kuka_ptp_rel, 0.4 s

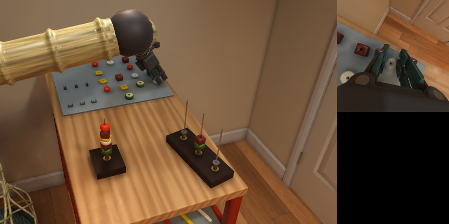R joints 102 11 60 91 68 54 83, 855 125 39, 51 7 -86, 14 -99 0, 29. Torso joints 632. Base. Camera 305 -1060 803, 37 72 -59, 91 -42 5

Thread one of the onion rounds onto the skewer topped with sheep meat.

PTP_REL {A1 0.71, A2 0.33, A3 0.28, A4 0.41, A5 0.67, A6 0.30, A7 -0.41}
GRIP(25.1)
